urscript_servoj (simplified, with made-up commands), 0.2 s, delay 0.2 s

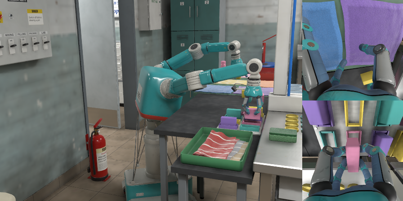R joints 86 108 -67 56 -79 105 138, 357 -732 77, 0 0 -100, 97 23 0, 34, tips 0 -22 122, 24 0 123, 0 25 122, -22 0 122. L joints 132 25 -99 48 -63 89 58, 612 42 111, 20 4 -98, 96 20 21, 43, tips 0 28 123, 97 0 108, 0 -29 123, -96 0 108. Torso joints 188. Base. Camera -312 -2133 509, 13 96 -24, 99 -14 -3
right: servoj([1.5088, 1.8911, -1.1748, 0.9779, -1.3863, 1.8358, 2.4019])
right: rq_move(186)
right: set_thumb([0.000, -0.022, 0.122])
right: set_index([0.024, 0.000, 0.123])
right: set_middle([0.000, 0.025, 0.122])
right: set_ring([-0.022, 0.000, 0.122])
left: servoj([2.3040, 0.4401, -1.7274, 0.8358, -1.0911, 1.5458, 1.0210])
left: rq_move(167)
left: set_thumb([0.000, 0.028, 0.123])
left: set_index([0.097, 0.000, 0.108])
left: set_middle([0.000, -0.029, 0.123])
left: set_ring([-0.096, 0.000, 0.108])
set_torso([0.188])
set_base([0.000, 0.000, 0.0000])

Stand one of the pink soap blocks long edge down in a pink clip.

right: servoj([1.4889, 1.9018, -1.1875, 1.0012, -1.3624, 1.8085, 2.4097])
right: rq_move(216)
right: set_thumb([0.000, 0.008, 0.103])
right: set_index([-0.020, 0.000, 0.088])
right: set_middle([0.002, -0.017, 0.090])
right: set_ring([0.018, 0.000, 0.090])
left: set_middle([0.000, -0.028, 0.123])
left: set_ring([-0.096, 0.000, 0.109])
set_base([0.000, 0.000, -0.0003])
